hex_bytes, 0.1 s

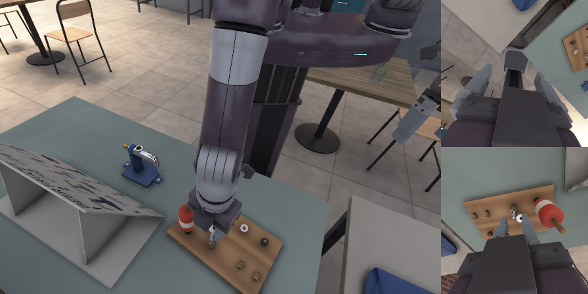R 17 483 233, 0 100 0, -82 0 58, 31. L 433 273 347, 0 100 0, -99 0 -14, 94. Base. Camera 583, 5 70 71, 100 -7 0

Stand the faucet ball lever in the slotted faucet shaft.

8067FA854800800800C41800800800800800800000800800800
